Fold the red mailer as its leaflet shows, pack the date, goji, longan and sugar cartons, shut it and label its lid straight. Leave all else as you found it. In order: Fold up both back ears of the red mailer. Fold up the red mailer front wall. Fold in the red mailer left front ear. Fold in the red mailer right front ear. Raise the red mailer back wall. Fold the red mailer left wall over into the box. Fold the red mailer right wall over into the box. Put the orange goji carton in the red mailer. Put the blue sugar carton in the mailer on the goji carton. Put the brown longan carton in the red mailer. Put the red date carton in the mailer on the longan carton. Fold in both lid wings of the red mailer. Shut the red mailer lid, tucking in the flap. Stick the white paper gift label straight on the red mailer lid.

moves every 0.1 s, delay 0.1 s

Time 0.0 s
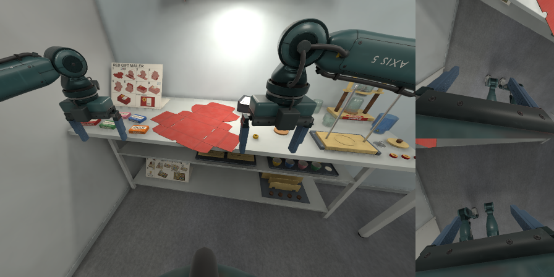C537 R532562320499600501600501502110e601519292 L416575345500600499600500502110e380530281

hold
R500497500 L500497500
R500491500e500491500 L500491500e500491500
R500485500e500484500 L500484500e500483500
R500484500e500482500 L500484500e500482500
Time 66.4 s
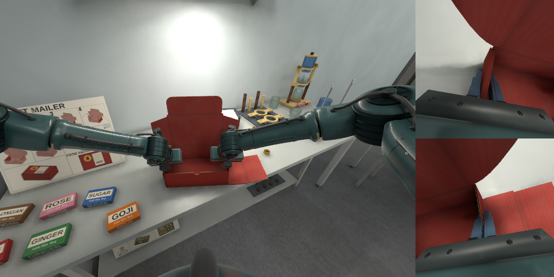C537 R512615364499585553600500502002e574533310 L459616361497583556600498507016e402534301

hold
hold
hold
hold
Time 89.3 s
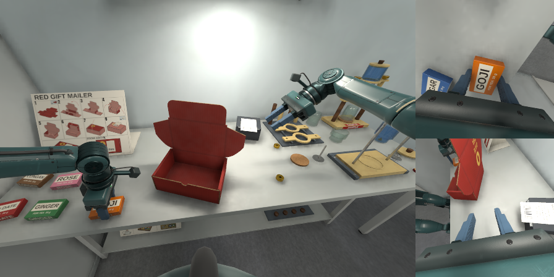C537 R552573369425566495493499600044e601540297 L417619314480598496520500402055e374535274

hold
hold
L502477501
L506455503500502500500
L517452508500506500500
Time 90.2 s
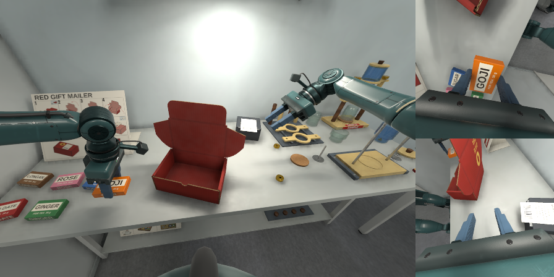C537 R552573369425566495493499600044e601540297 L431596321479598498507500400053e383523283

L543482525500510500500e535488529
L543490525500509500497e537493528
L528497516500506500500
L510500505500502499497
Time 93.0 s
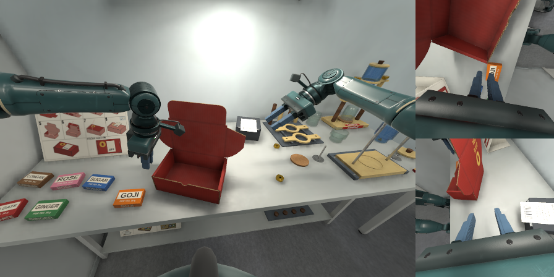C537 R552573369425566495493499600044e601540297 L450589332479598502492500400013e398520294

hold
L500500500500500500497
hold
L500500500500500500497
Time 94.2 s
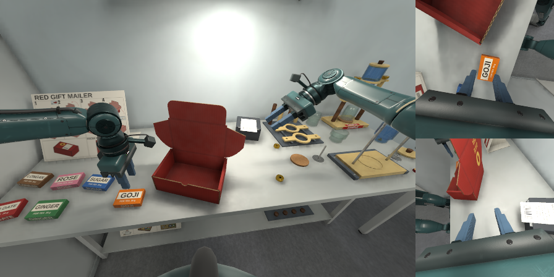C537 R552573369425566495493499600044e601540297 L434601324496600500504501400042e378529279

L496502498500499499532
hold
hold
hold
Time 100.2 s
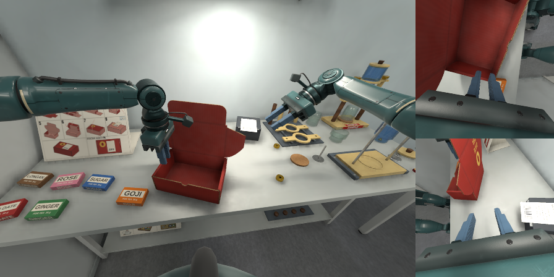C537 R552573369425566495493499600044e601540297 L462591339500600499482499402018e401523297

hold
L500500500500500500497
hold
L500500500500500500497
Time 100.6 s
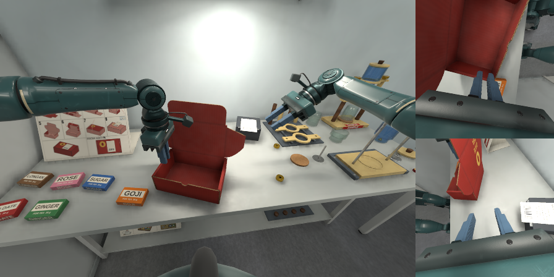C537 R552573369425566495493499600044e601540297 L462591339500600499482499402012e401523297

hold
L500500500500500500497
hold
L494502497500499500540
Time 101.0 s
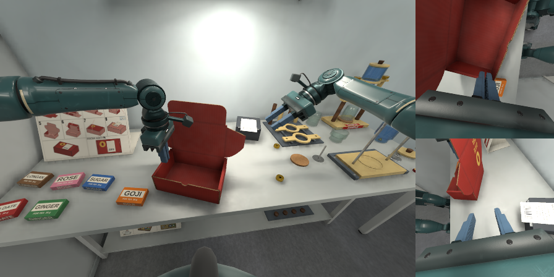C537 R552573369425566495493499600044e601540297 L462591339500600499482499402000e401523297

L477509489500497500540
L461516481500496500540
L454519478500495500540
L455519478501495500540e463509468
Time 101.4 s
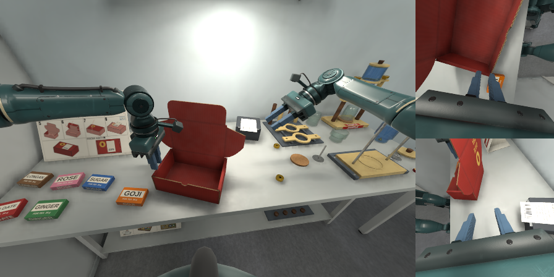C537 R552573369425566495493499600044e601540297 L453594334500600499485499401022e392526292

L455519477500495500540e465510465
L461516480500496500540e472508468
L478509489500498500535e486504482
L494502497e496502495
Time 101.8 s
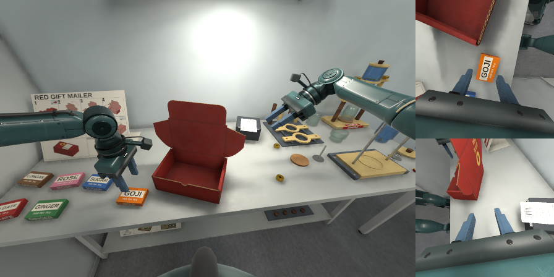C537 R552573369425566495493499600044e601540297 L434602325500600500493500400058e377530278

hold
hold
L503514499500500501497
L507527498
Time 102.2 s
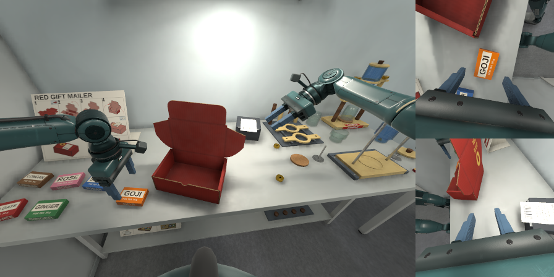C537 R552573369425566495493499600044e601540297 L432603324500600500493500400084e376531276

L506532499
L503530500499500500497
L501524500
L500516500500500500497
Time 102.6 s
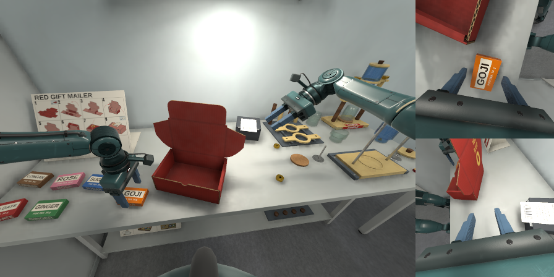C537 R552573369425566495493499600044e601540297 L434616323499600499493499400078e378535280

L500508500
L500502500501500500497
hold
L500499500500500500497
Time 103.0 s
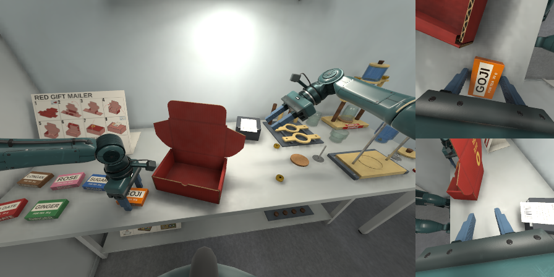C537 R552573369425566495493499600044e601540297 L434620323499600500493500400072e379537281

hold
L500500500500500500497
hold
L500500500500500500497
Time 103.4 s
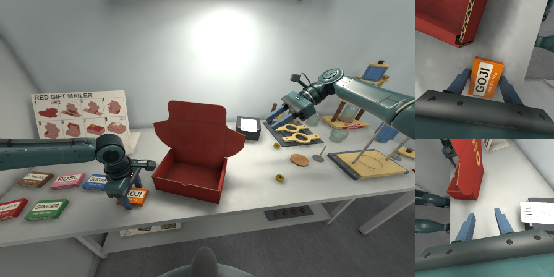C537 R552573369425566495493499600044e601540297 L434620323499600500493500400066e379537281

hold
L500500500500500500497
hold
L500500500500500500497
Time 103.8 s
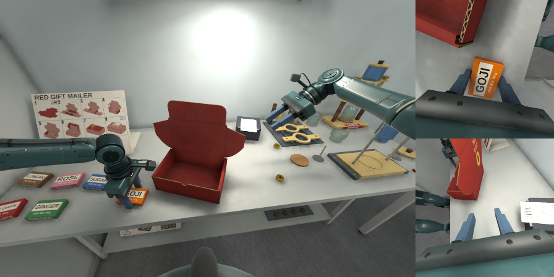C537 R552573369425566495493499600044e601540297 L434620323499600500493500400060e379537281

hold
L500500500500500500497
hold
L500500500500500500497
hold
hold
L500500500500500500497
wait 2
L500490500
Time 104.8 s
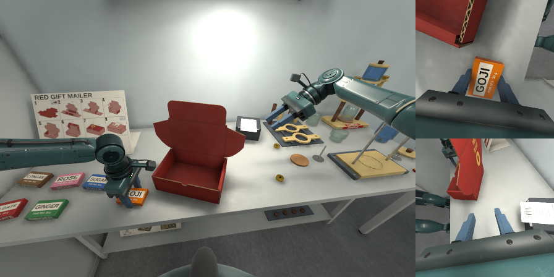C537 R552573369425566495493499600044e601540297 L434620323499600500493500400055e379537281

L500478500e497489495
L500463500500501500500e497483493
L501452499500502500500e497480491
L503448501500503500500
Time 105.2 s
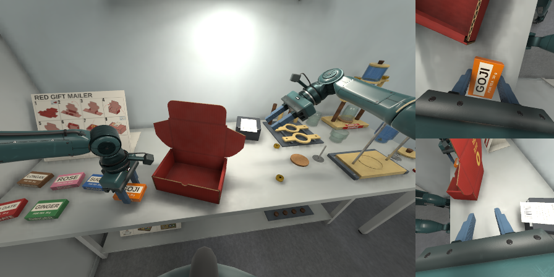C537 R552573369425566495493499600044e601540297 L434611323499600500492500400055e378533279

L507450504499504500500
L522465512499504500500
L537482521500504500500
L545496526500504500500e537491536
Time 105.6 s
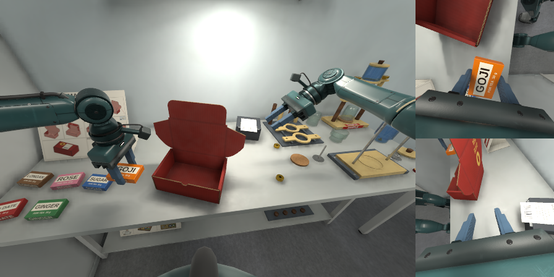C537 R552573369425566495493499600044e601540297 L441590327500600500486500401055e384524284

L547503527500504500500e541494535
L546506526500504500500e543499533
L544511525500504500500e541504528
L534525520501504499500e533512522
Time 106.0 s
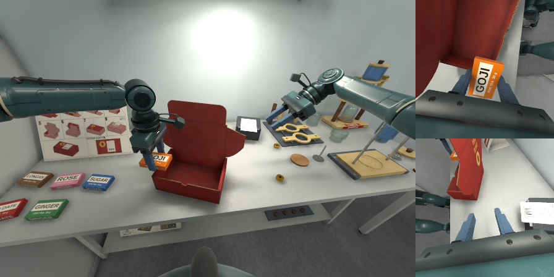C537 R552573369425567495493499600044e601540297 L459590337499600499481499402055e398523296

L522540513501503499500e522520516
L510549507e512525511
L503550502500501500500e507524507
L499537500
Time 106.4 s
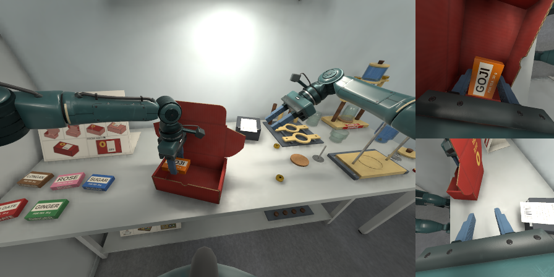C537 R552573369425566495493499600044e601540297 L470609343500600499477499403055e410533304

L499520500
L500511500
L500510500501500500513
L500507500
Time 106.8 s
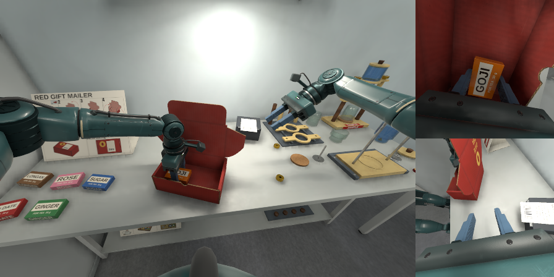C537 R552573369425566495493499600044e601540297 L470618343499600499476499403055e411537305

L499502500
hold
hold
hold
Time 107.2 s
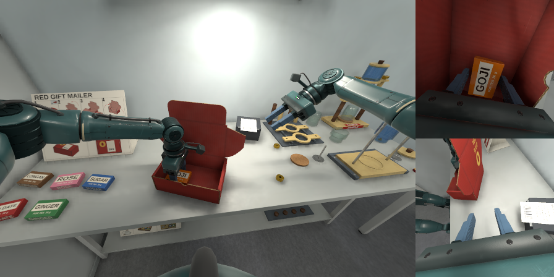C537 R552573369425566495493499600044e601540297 L469619343500600500476500403068e411537305

L500476500
L499453500500500500516
L495445499500499500500e492471492
L488451498e489474490
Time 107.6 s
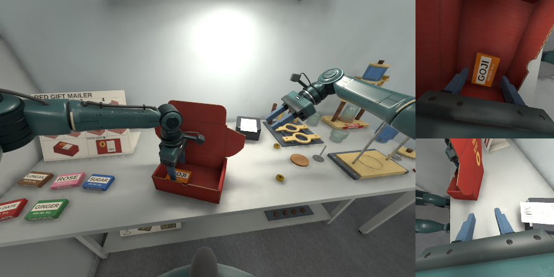C537 R552573369425566495493499600044e601540297 L469603343500600500477500403081e408529303

L471469497499498500500e477485485
L454489497e466496480
L446502497500498500500e463502477
L446506496500497500500
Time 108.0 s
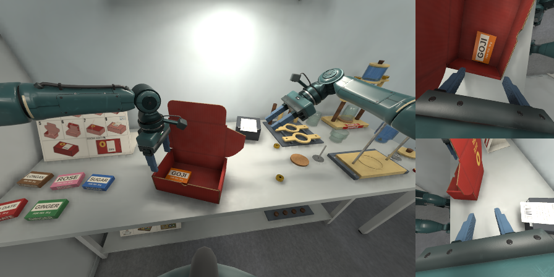C537 R552573369425566495493499600044e601540297 L451595342500600500479500402084e395526294

L446508496500497500500
L446508497500498501500
L446508496500498501500e474506474
L445508496500498500500e476505473
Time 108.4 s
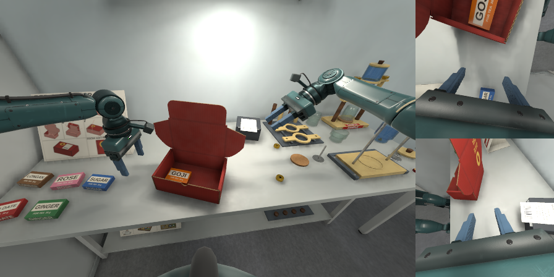C537 R552573369425566495493499600044e601540297 L430598341500600500483500402084e384529286

L445508497500497500500
L446508497
L446508496500498501500
L449507496500497500500
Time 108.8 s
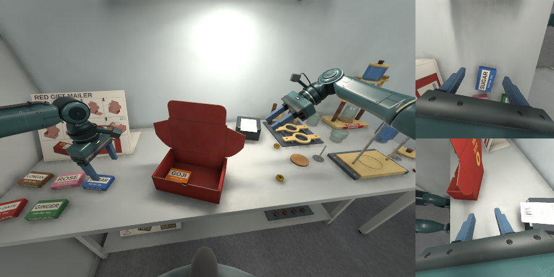C537 R552573369425566495493499600044e601540297 L406602339500600500486500401084e374532274

L468504498
L490501500
hold
hold
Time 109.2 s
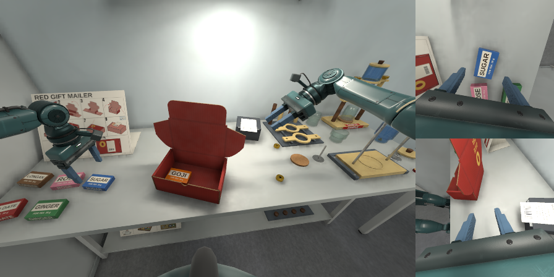C537 R552573369425566495493499600044e601540297 L395603338500600500488500401084e370535268

hold
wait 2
L501500500
hold
hold
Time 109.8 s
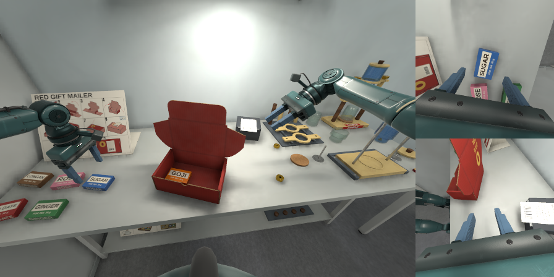C537 R552573369425566495493499600044e601540297 L395603338500600500488500401084e371535268

hold
L504513499500499500497e501501502
L506526498e502504505
L505532498500499500497e502506505
L503531499
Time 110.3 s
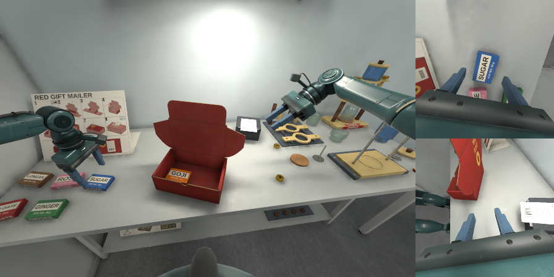C537 R552573369425566495493499600044e601540297 L397609338500600500489500401081e371536269

L501524500500500500497
L500516500
L500507500500500500497
L500502500
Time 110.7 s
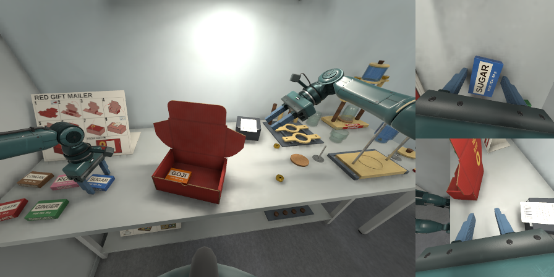C537 R552573369425566495493499600044e601540297 L397619337500600499489499401075e372539272

hold
L500500500500500500497
hold
L500500500500500500497
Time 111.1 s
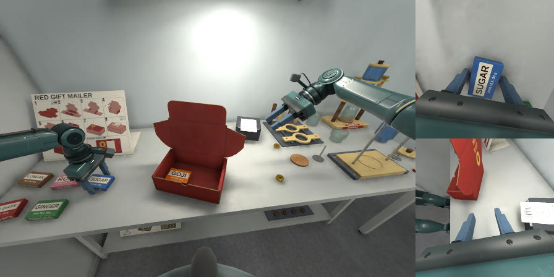C537 R552573369425566495493499600044e601540297 L397620337500600499489499401069e372539272

hold
L500500500500500500497
hold
L500500500500500500497
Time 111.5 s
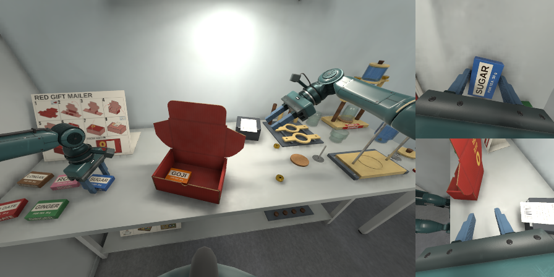C537 R552573369425566495493499600044e601540297 L397620337500600499489499401063e372539272

hold
L500500500500500500497
hold
L500500500500500500497
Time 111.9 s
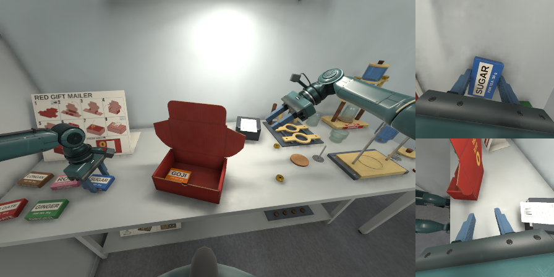C537 R552573369425566495493499600044e601540297 L397620337500600499489499401057e372539272

hold
L500500500500500500497
hold
hold
L500500500500500500497
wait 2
L500490500
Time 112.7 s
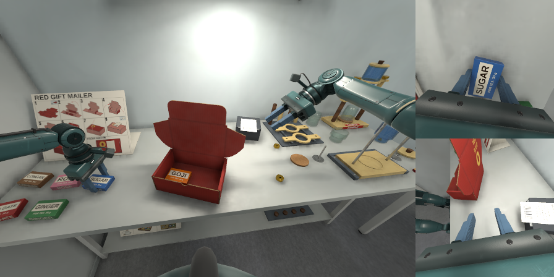C537 R552573369425566495493499600044e601540297 L397620337500600499489499401055e372539272

L502479500
L510467501
L520460501500501500500
L535467503500502500500e508484510
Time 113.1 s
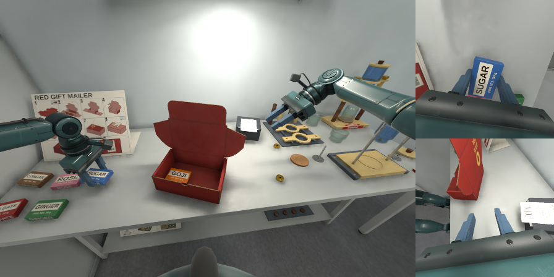C537 R552573369425566495493499600044e601540297 L402607338500600500489500401055e372535271

L546480504500503500500
L551488504500503500500
L553490504499503500500
L553490504
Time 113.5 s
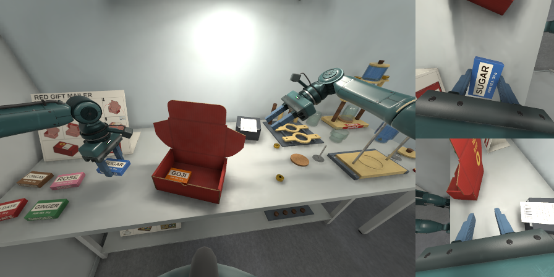C537 R552573369425566495493499600044e601540297 L423600340499600500484499401055e379530281

L553490504500502500500e526488526
L553490504500503500500
L552490504500503500500
L552491504500503499500
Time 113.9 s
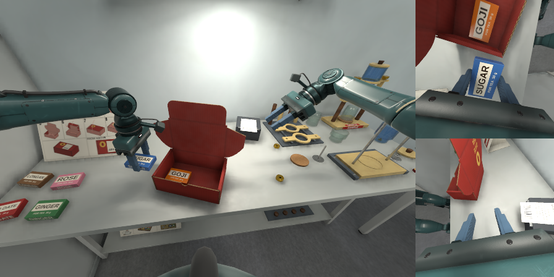C537 R552573369425566495493499600044e601540297 L444596341499600499481499402055e389527290

L551493505500503499500e534495522
L549503504500503500500e536498521
L542517504e533506519
L525535503500501499500e521516514
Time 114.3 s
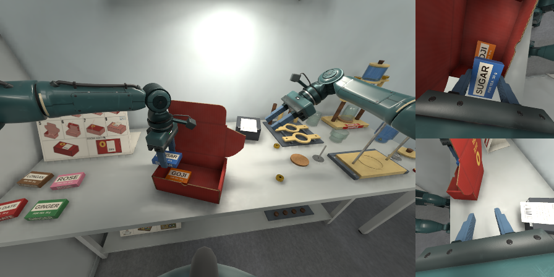C537 R552573369425566495493499600044e601540297 L466595343499600499477499403055e404525300

L508544501e508522508
L501535500e503516504
L500520500e502508502
L499511500e500506501
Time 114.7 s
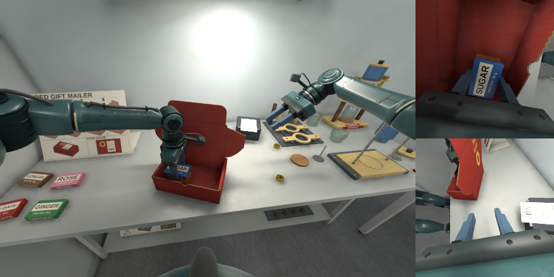C537 R552573369425566495493499600044e601540297 L470611343500600499477499403055e410533304

L499511500500500500513
hold
L500502500
hold
